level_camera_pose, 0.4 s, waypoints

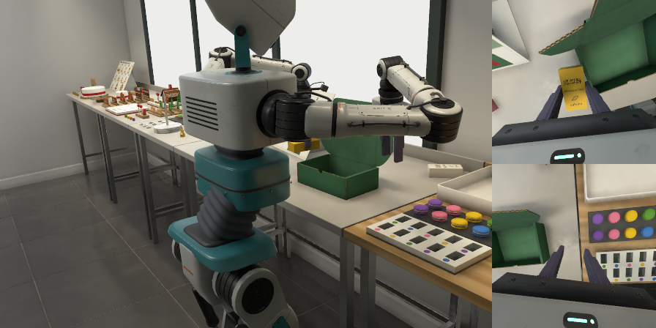R 408 411 1309, 7 99 11, 32 8 -94, 50. L 186 452 1653, 0 100 1, 34 1 -94, 53. Base. Camera 582, -2 30 95, 100 6 0
R602603577507599511532508406050 L546613663500600501534501406053 B500500500

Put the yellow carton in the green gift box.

L563617645500600500555500416051
